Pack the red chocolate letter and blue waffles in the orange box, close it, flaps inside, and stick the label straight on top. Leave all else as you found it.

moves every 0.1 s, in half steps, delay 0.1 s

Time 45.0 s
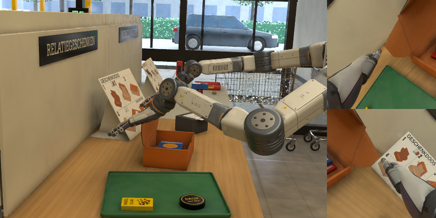C512 R506597706495600499400495496027t556604574i526639602m504654602r483642601l460623585e615541717 L485598585495600502593505463028t555396574i526359601m504347602r482355597l461380589e568566518

R503498499502500501500r499503496
hold
Ri500499500
Ri501503496
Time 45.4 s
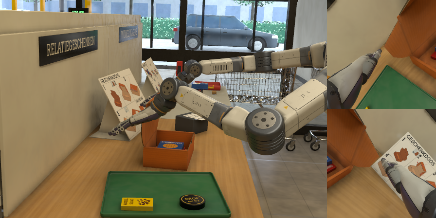C512 R507597707494600500400494496028t556604574i526641600m504654602r483641602l460623585e615541717 L486597586495600502593506463028t555396574i526359601m504347602r482355597l461380589e568566518

R501500498r500503496 L502500501
R502500488 L508500511
R503502477i500503496 L511502522
R506504476i500499500e503494504 L513502523
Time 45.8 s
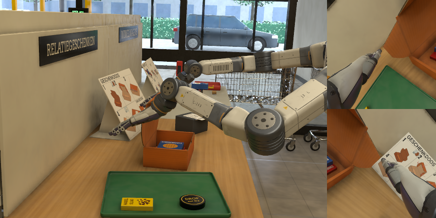C512 R507597705494600500400494496028t556604574i527641600m504654602r483642601l460623585e615541717 L487597587495600502593506463028t555396574i526359601m504347602r482355597l461380589e568566518

R509502482i500503496 L515500515
R512498486 L519500508
R516500486 L520500506
R520500488 L520500504500498500500
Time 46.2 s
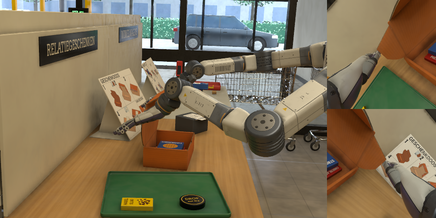C512 R509597701494600500400494496027t555604574i526641601m504654602r483642601l460623585e616540718 L490598590495600502593506463028t555396574i526359601m504347602r482355597l461380589e569567519

R521500486500502500500 L522500505
R523500483500504500500i500499500 L527500505500496500500t502501500
R526500477500506500500t504498500i500503496 L531500510500496500500t504501500
R527500471500506500500t506498500 L536498517500494500500
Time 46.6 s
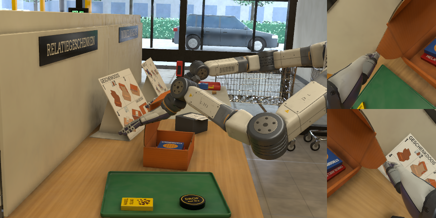C512 R513598699494600500400494499026t551605574i526640601m504654602r483642601l460623585e619540721 L494598590495600502593506465027t551395575i526359601m504347602r482355597l461380589e570569517

R528498465500506500500t507498500 L540498523498494499500
R527498458503506499500t511496500 L542498531498494499500
R526500455503506499500t508497499i500499500 L542500536498494499500t509503499
R522502455503506499500t508497499i501503497 L535500537497494501500t509503499e497506519
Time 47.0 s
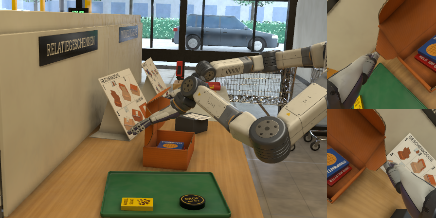C512 R519597693494600500400494505028t554604575i526641600m504654602r483642601l460623585e623540723 L502598594495600503596505471027t551395575i526359601m504347602r482355597l461380589e572571517

R516500457501504498500 L530500537497494501500t510503498
R509500471501502498500t507498500 L520498526t507502499
Ri500500499 Lt506502499
Rt504498500i500500499
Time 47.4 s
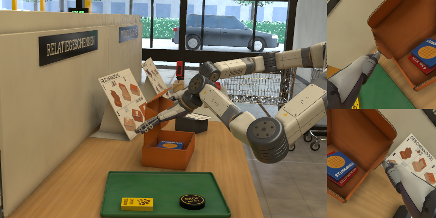C512 R522598686495600500401495509029t557604574i527643598m504654602r483642601l460623585e623541723 L507598599495600502597505475028t557397574i526359601m504347602r482355597l461380589e572573521

Rt505498499i500500499 Lt504501499
Rt503499499i500503496 Lt504501499
R500498496 Lt503501499
R497498496501490503500 L494498503501510503500t502501500
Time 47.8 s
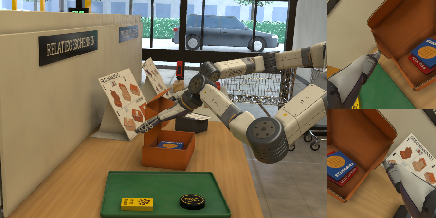C512 R522598686495600500401495509028t556604574i526640602m504654602r483642601l460623585e622541723 L507598599495600501597505475029t558397574i526359601m504347602r482355597l461380589e572573521

R490498502501478507500t506498500e504492505 L482498504502524505500
R485498503502468510500t506498500 L473500504502534505500
R479496505500464509500t507497499 L470500505503538506500t503501500
R478498504499462506500t508497499 L472500506503538506500t503501500
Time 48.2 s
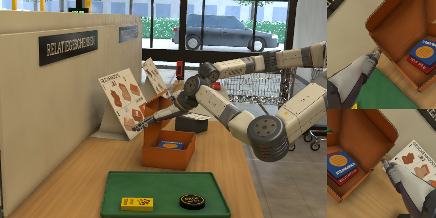C512 R520598687491600499401491494027t554604575i526640601m504654602r483642601l460623585e623540723 L503598600493600504591508459028t556396574i526359601m504347602r482355597l461380588e571571519

R475498505499462506500 L473498504503538506500
R475498505500464509500t509497499 L476498503503538506500t503501499
R475498505500464509500t506498499 L475498505503538506500
R474500502498464508500t506499498 L474498507505536507500
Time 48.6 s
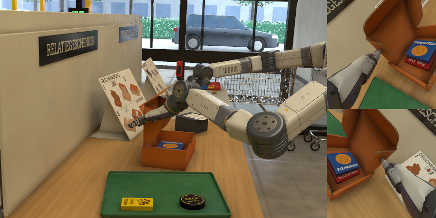C512 R515597688486599495406486469029t558603575i526640601m504654602r483642601l460623585e622540722 L498597601490599509576513436028t555396575i526359601m504347602r482355597l461380588e570568517

R474500502498464508500t506499498 L474500507506536506500t503500498
R484502500500468509500 L481502506505534507500
R501506498501476512500t501500499 L491504504505528512500
R518514496503486515500t498501500 L509508500504520514500
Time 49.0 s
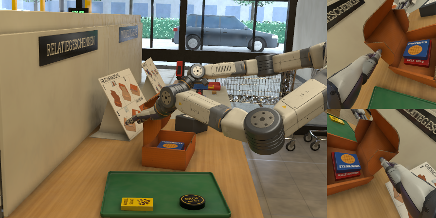C512 R510597688482598490417480448030t562602573i526640601m504654602r483642601l460623585e618545718 L493598603488598515557519420028t556396574i526359601m504347602r482355597l461379588e568566518

R532518495505494516500i501503496e537510524 L528514494503508515500
R538524493505500516500t498501500i502503496 L538520493504502518500
R536532492504500518500t497501500i503503496 L540530494503500520500i502497496
R534540491506500519500t497501501i503503495 L537538495503500520500i502497496
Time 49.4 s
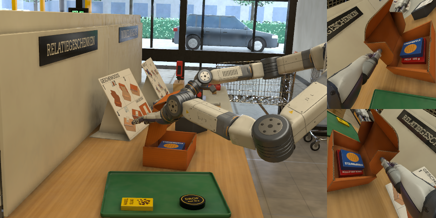C512 R516601687471595491422471445030t561602573i524642599m504654602r483642601l460623585e625548722 L497600602478595520549529418028t557396574i525359600m504347602r482355597l461379588e572569513

R529544493508500520500t495501501i504502496 L534544495503500520500t501500500i503497495
R526548493506498519500t495502501i505501497 L528550494502500522500i504497495
R522552493505498521500t495502500i505501497 L524554497501500523500t499500500
R516544495506500514500t496502500i505497501 L518546500500502518500t499500500i505498496
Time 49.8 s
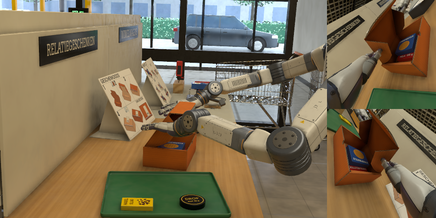C512 R521608686457590493427461444030t557603575i525644596m504654602r483642601l460623585e634553725 L503608601463590524544539420030t558397573i524356597m504347602r482355597l461379588e581575507

R507530495505500507500i506499498 Lt498500501i505499496
Ri506499498 L501514503i506499497
Rt497501500i506500497 Li507498495
R499504497504498497500i506501497 L503504504t499499500i507502499
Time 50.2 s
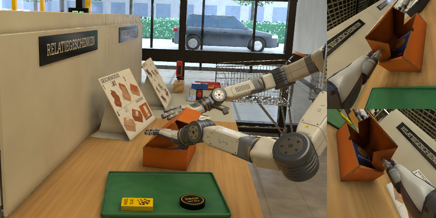C512 R522612686451587495429457444029t555604574i526643595m504654602r483642601l460623585e638558724 L504612600458587525541543420031t557397574i524355594m504347602r482355597l461379588e586579505

Rt499500500i505500499 Lt498499500i506502500
Ri505500500 Li506502501l500498497
Rt500500499i504500501 Li505500501
Ri504500502r500499500 L501502503496500498500t498499499i505500502
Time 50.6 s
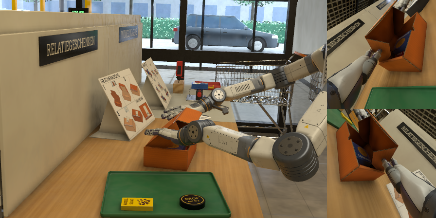C512 R522612686452587495429457444029t554604575i528644592m504654602r483642601l460623585e637558724 L504612600458587524542542420030t556396575i527356592m504347602r482355597l461379588e586579505

Rt499501499r500503496 L499496497497502485500i505501503
L494492490498502470500t498499499
R502504496i503498503 L490488488498502461500t498499499i503503504l499498497
L489486494499502459500t498499500i500502503
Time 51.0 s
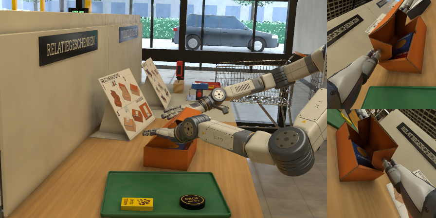C512 R522612686451587495429457444030t554605574i528646592m504654602r483642602l460623585e637558724 L504611599471592525546536419029t554396574i532356595m504347602r482355597l461379588e582575505

R504506497t501500500i503497504 L488480505502502458500t498499500i496500502
L490482515502502458500t501500500i495500501
R503506499t502500499i502497504 L492486528502502458500t503501500
R503504499i502497505 L495492540501502460500
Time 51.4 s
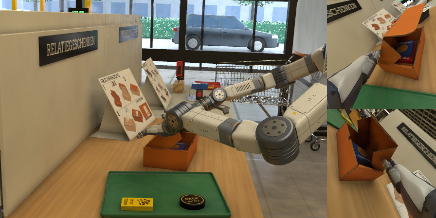C512 R523612686451587495429457444030t553605575i528646592m504654602r483642601l460623585e638558725 L503608600496596526553524419028t552395574i528356597m504347602r482355597l461380588e575569509

R504506497503500499500t502500499 L499500561501500460500t504501500
R503504499t502499500i501495506 L504508574501500460500
R503502499i500496505 L508514583501502460500
Rt503499501i500496505 L508518579502502462500t498499500
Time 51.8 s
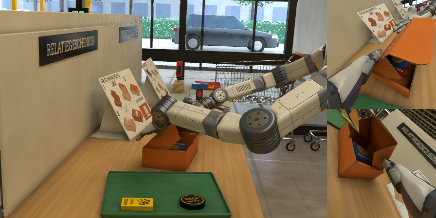C512 R524612685451587495429457444029t555605574i529644596m504654602r483642601l460623585e638557725 L505608614528592528557507418029t557396574i527357597m504347602r482355597l461380588e567568525

Ri500496504 L512528554500500475500t497499500
R506498501501500498500i500495505 L517536523499500488500t497499500
R525470504489506494500t502499500i500496505 L512528502t499500500
R541440504480512491500i500499501 Lt502501500
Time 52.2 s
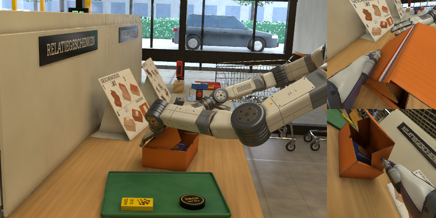C512 R525612686452588495428458444028t557603575i528640601m504654602r483642601l460623585e638556726 L508613623542586527557498418028t554395574i527357597m504347602r482355597l461380588e564567539

R553442485476514490500t499500500i499503496
R560462459480510491500t498501500e549500515
R564474439480510491500i499503496
R571474431480512491500i500502498r500499500
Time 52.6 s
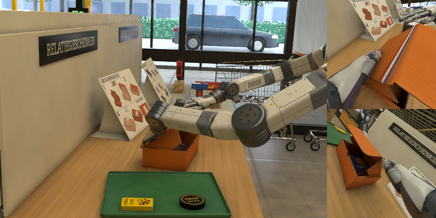C512 R536602680457589485422455457029t557604574i527642598m504654602r483642601l460623585e647551731 L508614623542586528557498418029t556396574i527357597m504347602r482355597l460379588e564568539

R570474424478512491500r499503496
R566480418478512491500t501500500
R552490410477512492500 Lt499500500
R536504402479512493500t499500500
